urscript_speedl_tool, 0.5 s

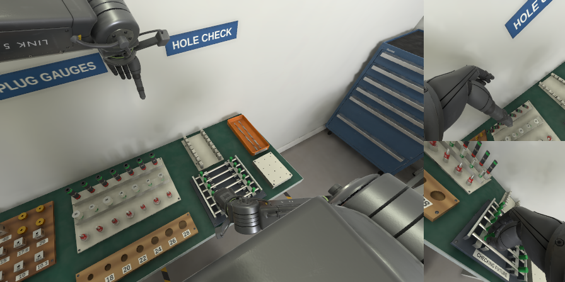R 34 659 229, 3 100 4, -50 -2 87, 5, tips 13 29 104, 18 47 105, 3 46 105, -8 34 55, -18 33 50. L -188 279 402, 0 100 0, 48 0 -88, 81, tips 13 10 103, 18 -89 104, 3 -90 105, -11 -90 102, -24 -88 86. Base. Head -29 52. Camera 1557, 0 79 62, 100 0 0

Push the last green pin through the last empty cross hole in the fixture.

speedl(in_tool([-0.001, -0.001, 0.015, -0.01, 0.02, 0.00]), a=5) # right
rq_move(255) # right
set_thumb([0.000, 0.000, 0.000]) # right
set_index([0.000, 0.000, 0.000]) # right
set_middle([0.000, 0.000, 0.000]) # right
set_ring([0.000, 0.000, 0.000]) # right
set_little([0.000, 0.000, 0.000]) # right
speedl(in_tool([0.000, 0.000, 0.000, 0.00, 0.00, 0.00]), a=5) # left
rq_move(0) # left
set_thumb([0.000, 0.000, 0.000]) # left
set_index([0.000, 0.000, 0.000]) # left
set_middle([0.000, 0.000, 0.000]) # left
set_ring([0.000, 0.000, 0.000]) # left
set_little([0.000, 0.000, 0.000]) # left
set_base([0.000, 0.000, 0.000])
set_head([0.00, 0.00])
